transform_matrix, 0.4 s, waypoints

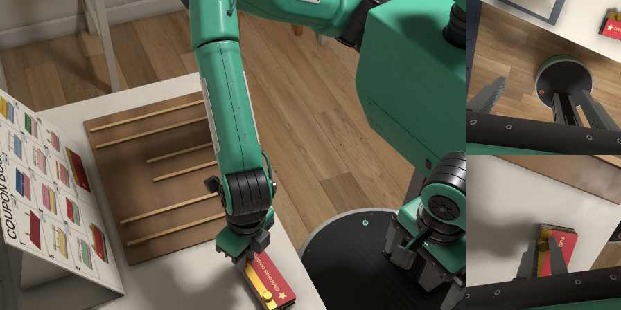R 541 17 44, 0 -1 -100, -95 -30 1, 16. L 400 280 233, 0 0 -100, 0 -100 0, 110. Base. Camera 905 539 1059, -36 -56 -75, -84 54 0
right matrix: 0.302 -0.953 -0.003 0.541 -0.953 -0.302 -0.008 0.017 0.007 0.005 -1.000 0.044; gripper: 0.016
left matrix: 1.000 0.001 -0.002 0.400 0.001 -1.000 0.000 0.280 -0.002 0.000 -1.000 0.233; gripper: 0.110
base: 0.000 0.000 0.000

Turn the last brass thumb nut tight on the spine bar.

right matrix: 0.289 -0.957 -0.005 0.540 -0.957 -0.289 -0.006 0.017 0.005 0.006 -1.000 0.041; gripper: 0.027
left matrix: 1.000 0.001 -0.002 0.401 0.001 -1.000 0.000 0.280 -0.002 0.000 -1.000 0.233
